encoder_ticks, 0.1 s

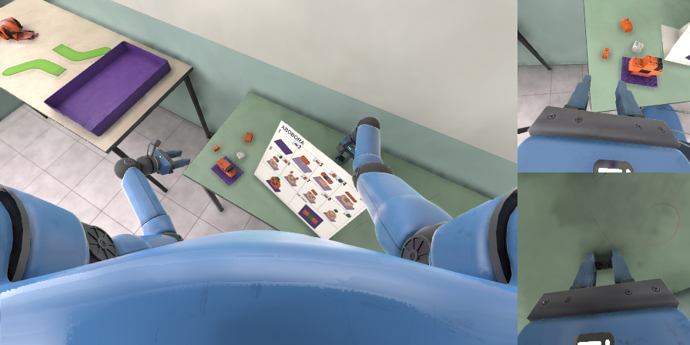R joints 22 35 37 4 -80 28, 553 -389 25, -9 11 -99, 77 63 0, 31. L joints 36 3 89 49 -84 98, 507 321 120, 55 -52 -65, -69 -72 0, 46. Torso joints 728. Base. Camera 91 0 891, 41 0 -91, 0 -100 0
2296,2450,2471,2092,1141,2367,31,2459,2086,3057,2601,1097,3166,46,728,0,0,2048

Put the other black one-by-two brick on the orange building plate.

2297,2416,2600,2106,1040,2389,0,2460,2086,3057,2601,1096,3165,46,728,0,0,2048
